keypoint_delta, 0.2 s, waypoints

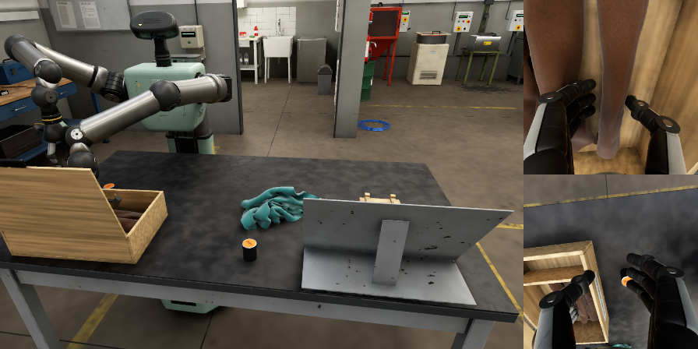R -718 493 1087, 1 100 -1, 17 1 99, 47, tips 0 -33 145, 23 31 147, 0 31 147, -23 31 147. L -535 636 840, -2 99 -13, -13 -13 -98, 43, tips 0 31 145, 23 -30 147, 0 -30 147, -23 -31 147. Base. Camera 666, -1 46 89, 100 3 0

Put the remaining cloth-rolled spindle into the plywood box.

R500500500501500504499500495t500500500i500500500m500500500r500500500 L500501501501500504500499495t500500501i500498500m500499501r500500500 B500500500
